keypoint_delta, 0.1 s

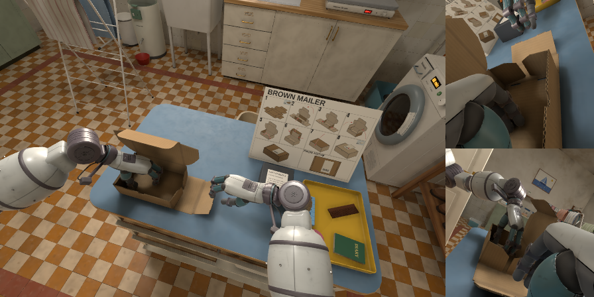R 20 653 299, -48 86 14, -76 -49 42, 24, tips 21 36 153, 30 80 154, 6 80 155. L -264 707 380, 0 100 0, -97 0 -24, 50, tips 22 -22 153, 30 -93 154, 6 -93 154. Base. Camera 730, 4 79 61, 100 -5 0

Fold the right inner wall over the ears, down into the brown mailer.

R500507501513506501499504490t500500500i500500500m500501500 L500512499503501503495501500t498496500i501498501 B500500500
